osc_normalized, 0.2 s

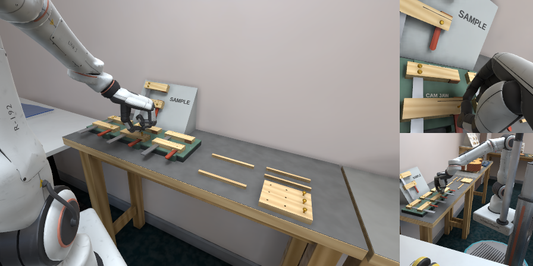R 429 316 62, 9 -2 -100, 97 -21 9, 0, tips 24 57 155, 26 76 158, 9 62 105, -14 57 94, -31 56 84. Base. Camera 95 -330 392, 65 63 -42, 72 -69 6

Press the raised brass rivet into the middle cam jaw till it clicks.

[-0.001, -0.002, -0.010, 0.000, 0.000, 0.000, 1.00, 0.007, 0.017, -0.005, 0.013, -0.026, -0.007, 0.003, 0.001, -0.032, 0.001, -0.003, -0.024, 0.004, 0.006, -0.025, 0.000, 0.000, 0.000]
